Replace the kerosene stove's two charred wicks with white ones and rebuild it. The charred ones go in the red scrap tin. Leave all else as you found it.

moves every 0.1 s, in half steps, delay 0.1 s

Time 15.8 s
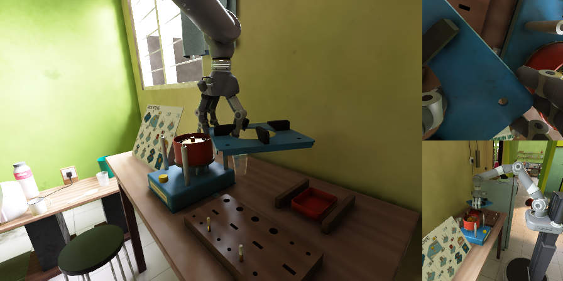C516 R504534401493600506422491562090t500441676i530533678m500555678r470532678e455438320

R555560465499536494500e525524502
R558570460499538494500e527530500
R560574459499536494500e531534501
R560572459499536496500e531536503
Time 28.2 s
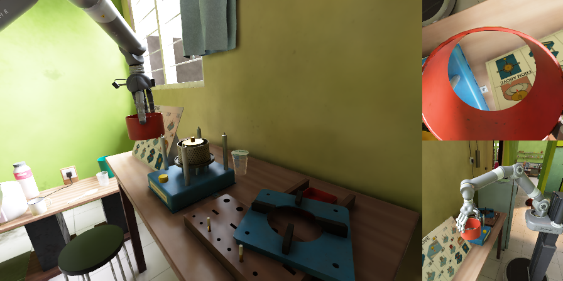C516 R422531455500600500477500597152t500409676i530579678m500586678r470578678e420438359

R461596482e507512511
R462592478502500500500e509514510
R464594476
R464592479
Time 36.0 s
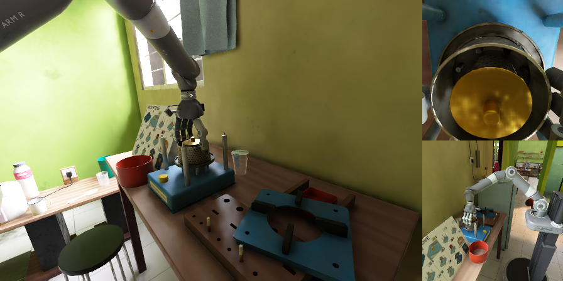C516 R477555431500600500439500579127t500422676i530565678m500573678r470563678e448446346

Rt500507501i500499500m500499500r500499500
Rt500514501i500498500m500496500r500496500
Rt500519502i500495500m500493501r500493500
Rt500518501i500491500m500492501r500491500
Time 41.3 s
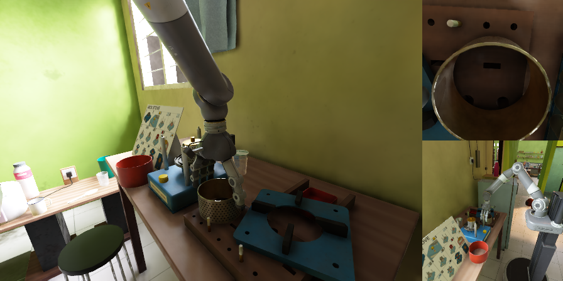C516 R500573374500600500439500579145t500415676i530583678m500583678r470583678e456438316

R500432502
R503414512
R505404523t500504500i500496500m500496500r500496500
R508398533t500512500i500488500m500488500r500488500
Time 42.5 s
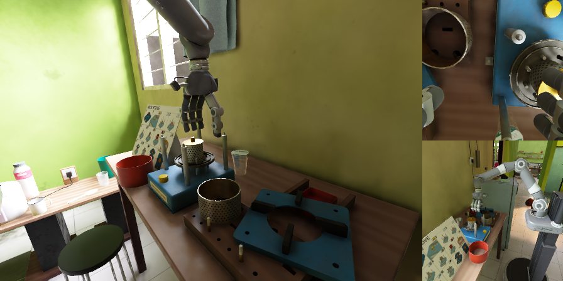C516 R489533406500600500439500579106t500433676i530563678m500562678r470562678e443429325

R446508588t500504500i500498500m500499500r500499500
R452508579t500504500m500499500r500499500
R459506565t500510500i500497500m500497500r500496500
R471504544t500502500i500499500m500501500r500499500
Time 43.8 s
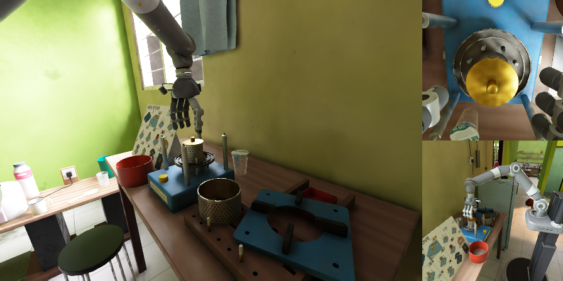C516 R475537430500600500439500579100t500437676i530560678m500560678r470560678e443437341

R510560508
R508566506
R505562503
R500546500
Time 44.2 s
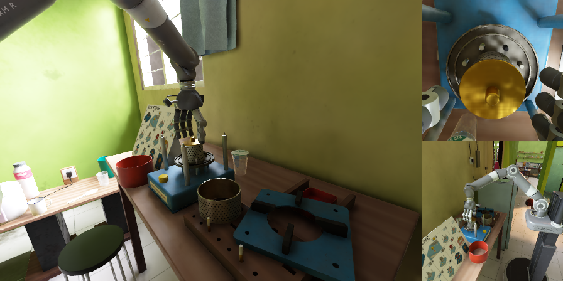C516 R477548431500600500439500579100t500437676i530560678m500560678r470560678e446443345

R500528498
R500512500
R500504500
hold
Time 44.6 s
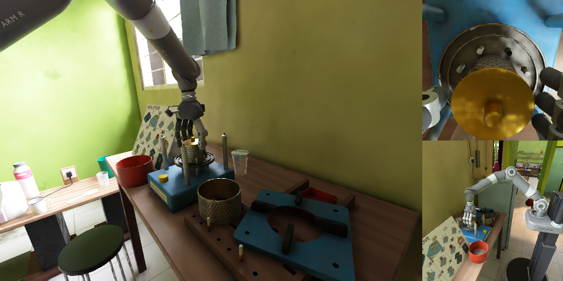C516 R477556431500600500439500579100t500437676i530560678m500560678r470560678e448446346

Rt500504500i500496500m500496500r500496500
Rt500505500i500495500m500495500r500495500
hold
Ri500495500m500495500r500495500
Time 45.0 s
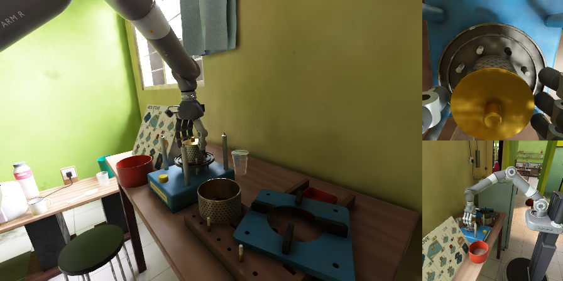C516 R477556431500600500439500579095t500439676i530558678m500558678r470558678e448446346

Ri500495500m500495500r500495500
Rt500502500i500495500m500495500r500495500
Rt500503499i500495500m500495500r500495500
Rt500504499i500495500m500495500r500495500
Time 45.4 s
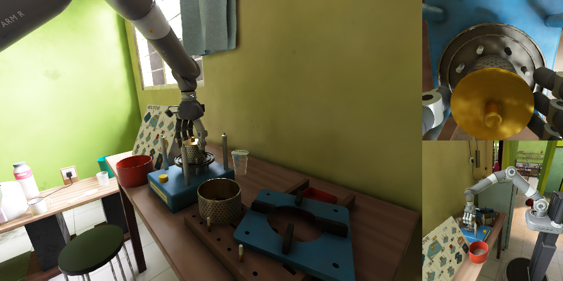C516 R477556431500600500439500579088t500442676i530552678m500552678r470552678e448445346

Ri500495500m500495500r500495500
Rt500505500i500495500m500495500r500495500
Rt500505500i500495500m500495500r500495500
Rt500505500i500495500m500499500r500495500
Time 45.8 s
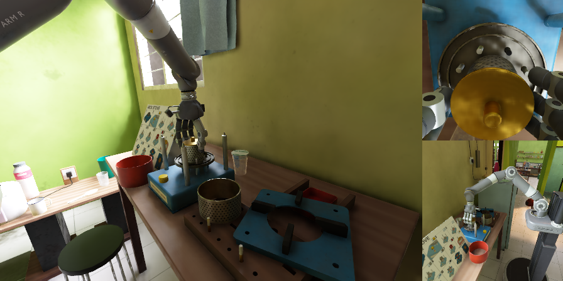C516 R477556431500600500439500579079t500445676i530547678m500547678r470547678e448445346

Rt500505500i500495500m500501500r500495500
Rt500499500i500495500r500495500
Rt500499500i500495500r500495500
Ri500495500r500495500
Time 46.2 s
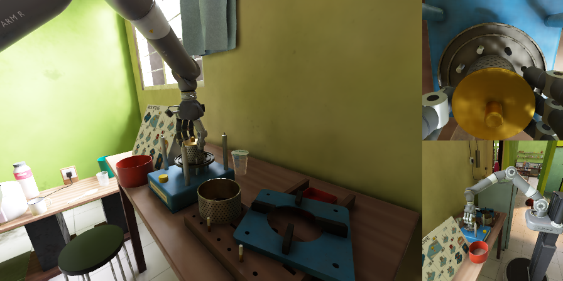C516 R477556431500600500439500579075t500449676i530541678m500547678r470541678e448445346

Ri500495500r500495500
Ri500495500r500495500
Ri500495500r500495500
Ri500500499r500495500
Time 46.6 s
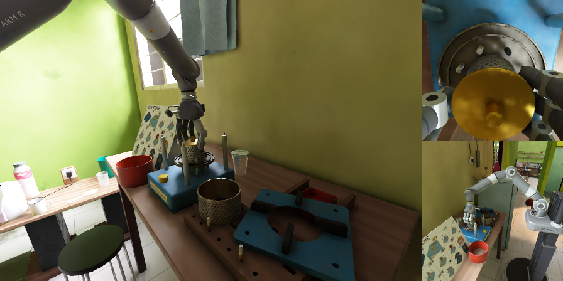C516 R477556431500600500439500579076t500448676i530537678m500547678r470536678e448445346

Ri500501500r500494500
Ri500499500r500499500
Rt500506500i500496500m500497500r500498499
Rt500512499i500493499m500494499r500495498
Rt500516498i500492498m500492499r500493498
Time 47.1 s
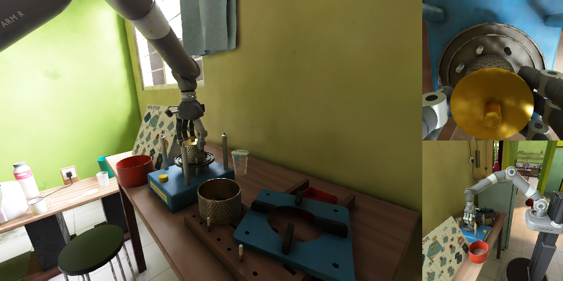C516 R477556431500600500439500579076t500448676i530536678m500547678r470533679e448445346

Rm500494499r500493498
R500498500t500515498i500491498m500493499r500491498
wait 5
R500496500
hold
hold
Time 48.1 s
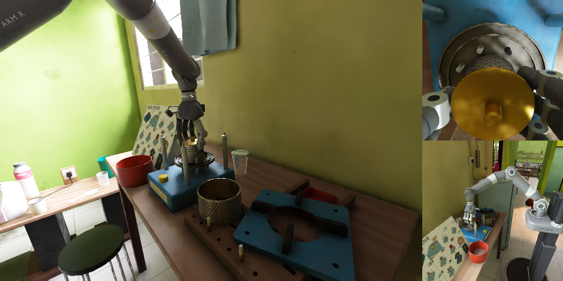C516 R477556431500600500439500579071t500450675i530535678m500545678r470532678e448445346

hold
R500488500
R500476500
R500456500
R500438498
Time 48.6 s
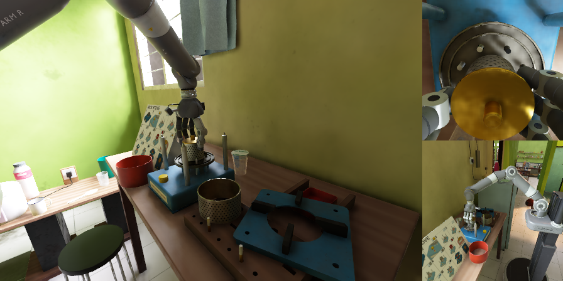C516 R477553431500600500439500579071t500450675i530535678m500545678r470532678e447445346

R502420498500506500500
R503408497500516500500
R509402496500524500500
R517406492498532500500e487484489
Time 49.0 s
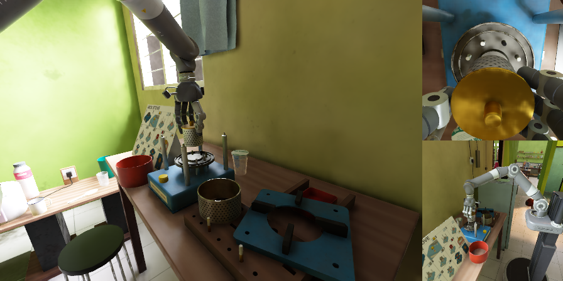C516 R478537431500600501443500582071t500450675i530535678m500545678r470532678e443439343

R531424485498534500500e495490489
R548446475500536500500
R562474465500536500500
R573498459500534502500
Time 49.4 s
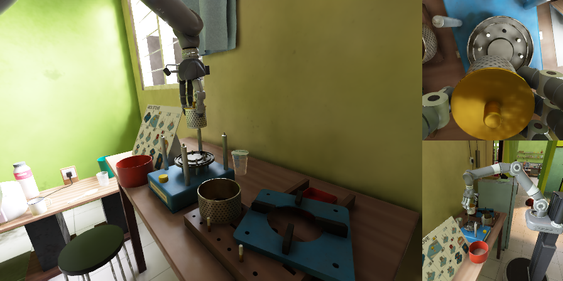C516 R484520428500600500466500594071t500450675i530535678m500545678r470532678e441435340

R581514453500534502500
R585518450500534500500
R583520450500534498500
R581522453500534498500
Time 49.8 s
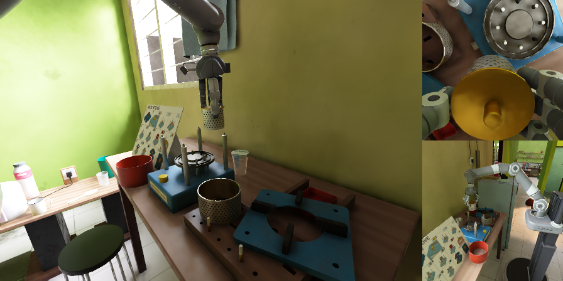C516 R502522418500600500492500600071t500450675i530535678m500545678r470532678e446438337

R575532460500534500500
R569542468500534500500
R564556473500532500500
R557570481500528500500
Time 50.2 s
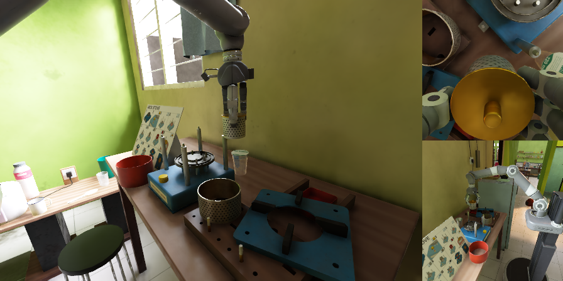C516 R519529409500600500519500598071t500450675i530535678m500545678r470532678e453444336

R549584489500526498500
R538590497500524498500
R530594503500522498500
R525596509502522498500e530558514
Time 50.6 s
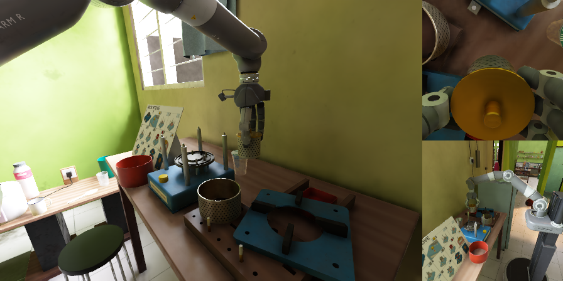C516 R530547406499600500539501592071t500450675i530535678m500545678r470532678e461455339

R523596509502522500500
R520592508502520500500
R512580508502514498500
R505566505
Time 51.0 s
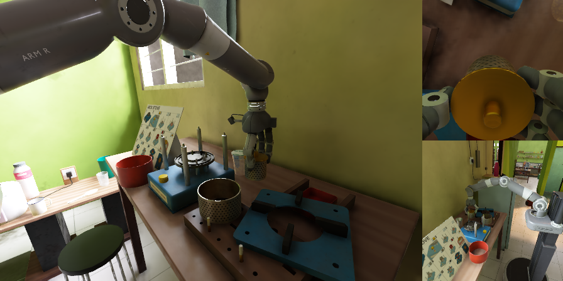C516 R535569407499600500554501584071t500450675i530535678m500545678r470532678e467469343

R500546502
R500532500500500500500
R500520500
R498514502
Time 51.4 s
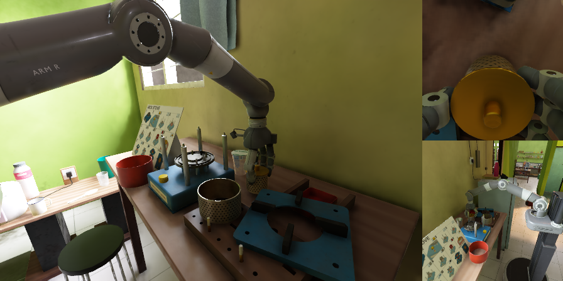C516 R536581408500600500557500582071t500450675i530535678m500545678r470532678e468476345

hold
R500500500
hold
hold
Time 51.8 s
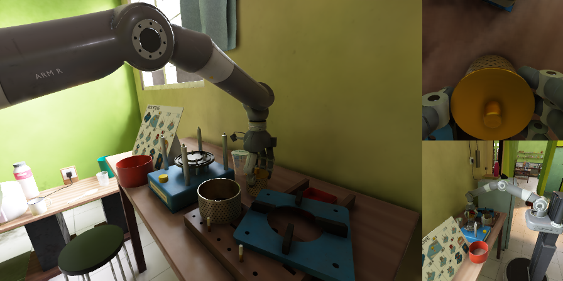C516 R536583408500600500556500583071t500450675i530535678m500545678r470532678e469478345

R498500500t500514499i500494499m500494500r500495499
Rt500506502i500502501m500501502r500503501
Rt500488506i500529505m500514504r500541504
Rt500467503i500563495m500535502r500566496
R500498498t500458499i500574484m500539499r500575484
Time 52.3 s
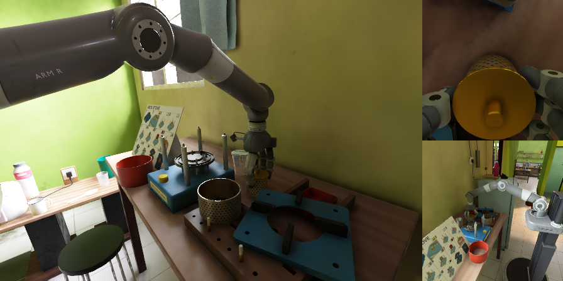C516 R536583408500600500556500583076t500450678i530541680m500549680r470540681e469477345

Rt500467496i500556480m500527497r500550481
Ri500534480m500515496r500523487
Rt500494498i500517488m500507498r500516489
Rt500497498r500512491
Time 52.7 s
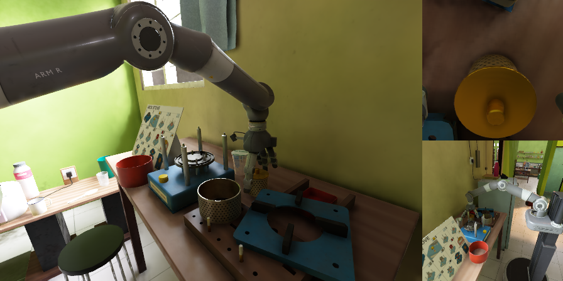C516 R536583408500600500556500583152t500410677i530615664m500586679r470613666e469477345

Rt500502499i500504497m500496500
R500490500t500510499m500488500
R500478500t500511499m500488500
R500456500t500510499m500490499
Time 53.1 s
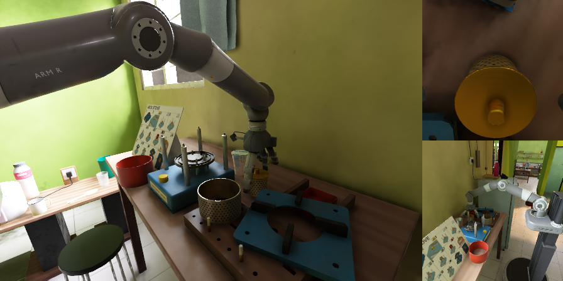C516 R536583408500600500556500583152t500410677i530625657m500587679r470625657e469477345

R500438500t500508499m500489499
R494422501500496500500t500507500m500489500
R488414503500490502500t500507500m500488500
R479416507499478504500t500507500m500487500
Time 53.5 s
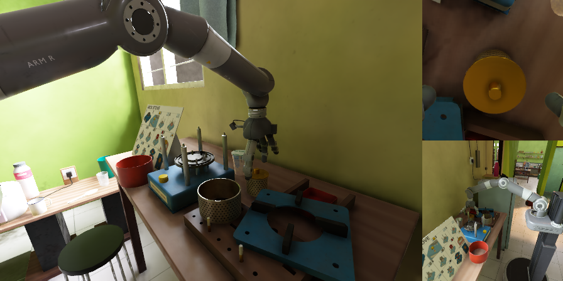C516 R536569408500600500555500583123t500424676i530625657m500570678r470625657e466470344

R471424509499470504500t500507500m500488500
R466428512499466506500t500508500m500488500
R463426510499464506500t500508499m500488500
R460430511499464506500t500509500m500495500
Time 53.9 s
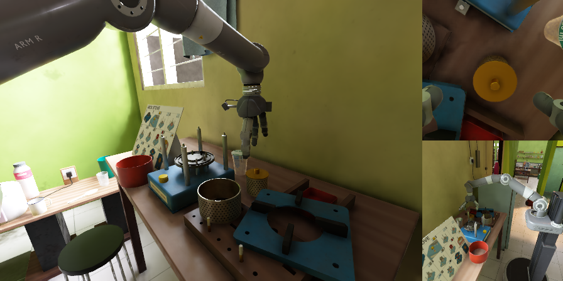C516 R530552410497600500537501593101t500431676i530625657m500556678r470625657e463461343

R453438511499466506500t500509500m500495500
R445446509497466507500t500510500m500496500
R434452509497464507500t500510500
R426460509499466506500t500510500e476458483
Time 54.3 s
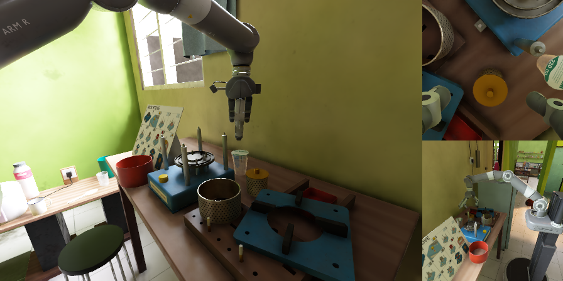C516 R519538412493600498510502599084t500441676i530625657m500548678r470625657e458453342

R419466506499466506500t500499500m500497500e473456482
R417472505499466506500t500506500i500498501m500487499r500498502e470460486
R416478509499466506500t500503500i500500499m500499500r500500499e471466490
R415486515499464506500t500507499i500499500m500493499r500499501
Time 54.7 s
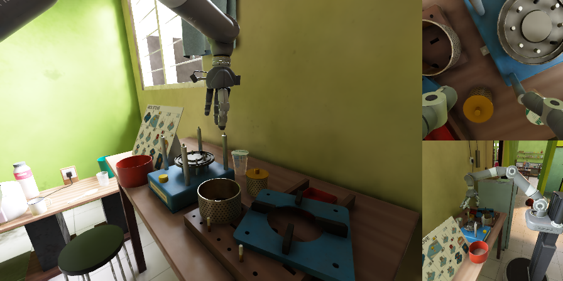C516 R502530414490599496483502598073t500447676i530624658m500543678r470625657e451443338

R417494521499464506500t500503500i500502498m500506501r500502498
R418504529497466507500
R420510537499468506500r500503497
R432514534499472504500m500503500
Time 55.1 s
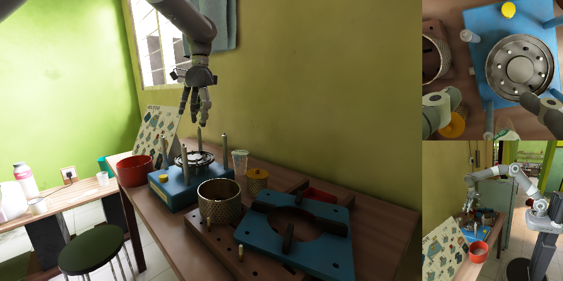C516 R485528417488599493459501591066t500452676i530624657m500541678r470623659e446438339

R446512525499476504500
R463508517501482504500r500503497
R480504511500490502500
R491502504
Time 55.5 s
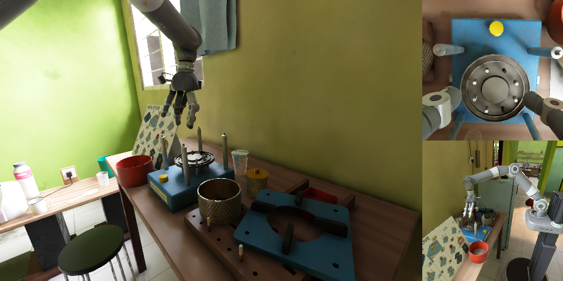C516 R471531424487599490441500581070t500452676i530625657m500545678r470622659e443439343

hold
R500500500
hold
hold
hold
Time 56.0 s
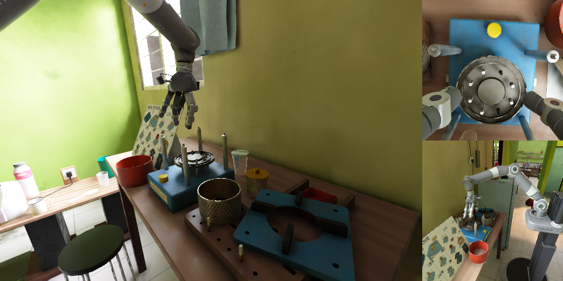C516 R469531425486599489439500579070t500452676i530625657m500546678r470622659e443439343

hold
R500502500
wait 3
R498500500502502500500t500509500m500491500r500503498
R496502501502508498500t500512500m500488500
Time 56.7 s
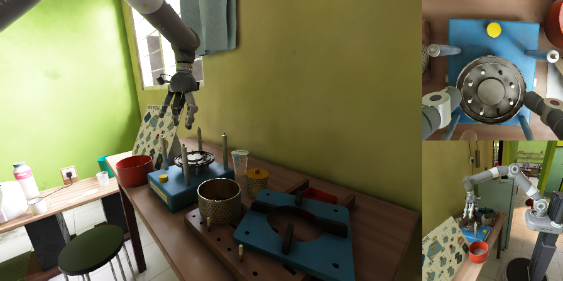C516 R469531425486598489439500579070t500452676i530625657m500546678r470622659e443439344

R494506501503514493500t500512500m500488500
R491508504504520491500t500512500m500487500
R487510507506528488500t500513500m500487500
R487514507508532488500t500513500m500487500
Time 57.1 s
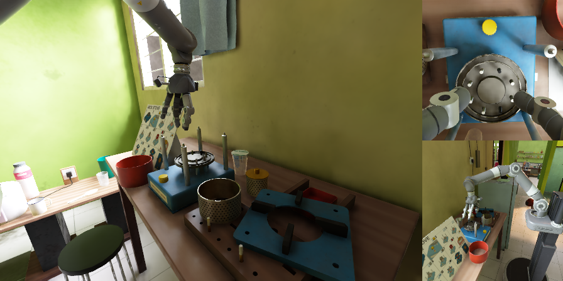C516 R468532426489599492446501584049t500462676i530625657m500534678r470624657e441437342

R487518505507532486500t500509500m500497500
R487526505508530488500t500508498i500498502m500488496r500498502
R491554506505520493500t500504500i500500501m500496500r500501500
R497584503501508496500t500507498i500498502m500489497r500498502e518522516
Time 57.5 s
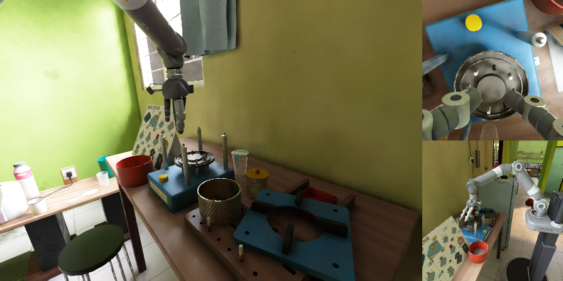C516 R465537428498600499470500595023t500476676i530624657m500522678r470624657e436433341

R500590502502502498500t500516494i500494505m500478491r500494505
R500574500502500500500t500502499i500500499m500497499r500499500
R498550498t500497501m500508503r500505496
R498530498t500494503r500509492
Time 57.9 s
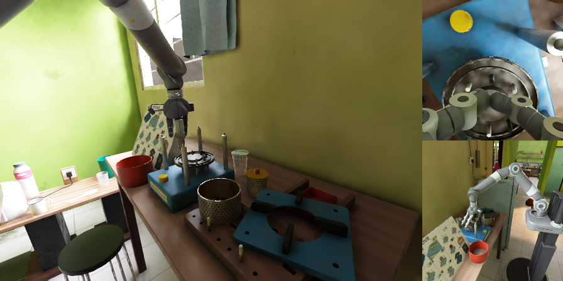C516 R465555428500600500474500597000t500486673i530620660m500506673r470618663e441438345

R500512500i500502499m500508503
Ri500500501r500504496
Ri500500501r500502498
R500500500
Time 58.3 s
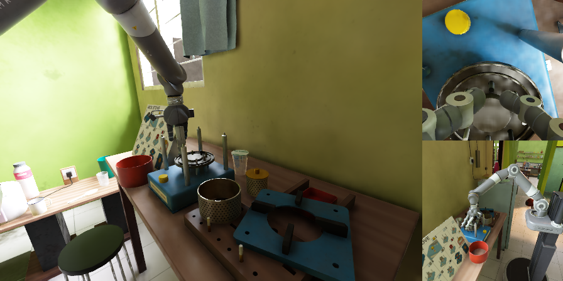C516 R465559428500600500474500597015t500480675i530625656m500518678r470624658e441440346

R502502500
R502506500
R502512500
R502522500i500500499
